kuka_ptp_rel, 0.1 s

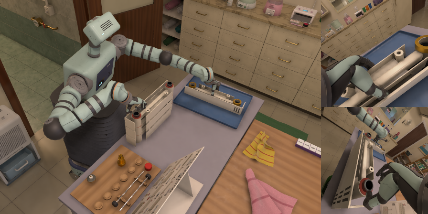R joints 67 92 -27 131 125 -80 40, 417 -209 1051, 1 0 -100, 71 70 0, 31, tips 13 9 91, 13 70 92, 5 37 62. L joints 84 33 -46 43 67 -109 142, 733 280 888, 24 -14 -96, -17 -98 10, 60, tips 13 2 104, 18 -71 106, 3 -71 106. Torso joints 183. Base. Camera 821 -1034 1968, -23 68 -69, 93 36 4

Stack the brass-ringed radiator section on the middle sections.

R: PTP_REL {A1 0.12, A2 -0.12, A3 -0.09, A4 -0.02, A5 -0.04, A6 -0.11, A7 0.12}
R: GRIP(31.8)
L: PTP_REL {A1 0.01, A2 -0.01, A3 -0.01, A4 -0.11, A5 -0.03, A6 0.11, A7 -0.10}
L: GRIP(44.1)
L: SET_thumb({thumb_x 1.4, thumb_y -17.2, thumb_z -2.6})
L: SET_index({index_x -0.9, index_y 11.1, index_z -0.9})
L: SET_middle({middle_x -0.1, middle_y 5.5, middle_z -0.4})
